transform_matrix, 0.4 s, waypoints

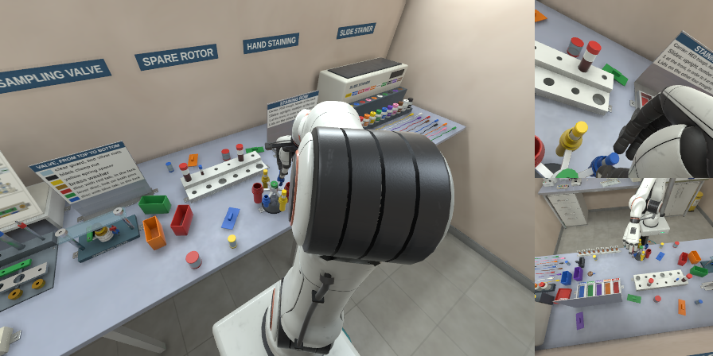R 488 -261 148, -3 2 -100, 94 -35 -4, 26, tips 36 46 177, 30 90 176, 6 95 178, -14 57 94, -31 55 84. Base. Head -32 45. Camera 10 113 702, 60 -37 -70, -52 -85 0
matrix: 0.347 0.937 -0.032 0.488 0.938 -0.346 0.023 -0.261 0.010 -0.038 -0.999 0.148; gripper: 0.026; thumb: 0.036 0.046 0.177; index: 0.030 0.090 0.176; middle: 0.006 0.095 0.178; ring: -0.014 0.057 0.094; little: -0.031 0.055 0.084
base: 0.000 0.000 0.000
head: -0.551 0.781

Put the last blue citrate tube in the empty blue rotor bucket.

gripper: 0.031; thumb: 0.031 0.040 0.177; index: 0.030 0.091 0.178; little: -0.030 0.056 0.084
